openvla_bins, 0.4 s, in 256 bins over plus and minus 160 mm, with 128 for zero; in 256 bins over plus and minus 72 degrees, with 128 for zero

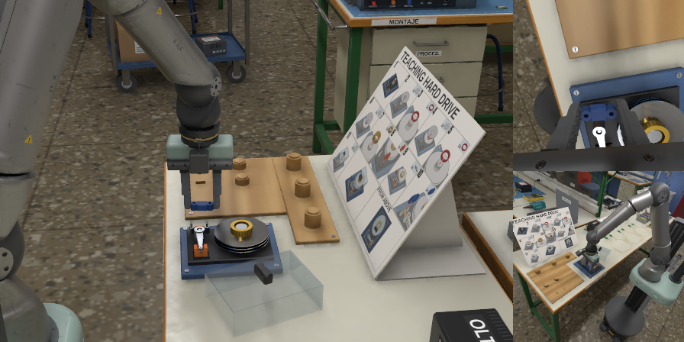R -97 53 1298, 0 89 46, 100 -1 2, 40. Camera 712, 0 -89 -46

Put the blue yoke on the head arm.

124 143 121 128 121 124 76
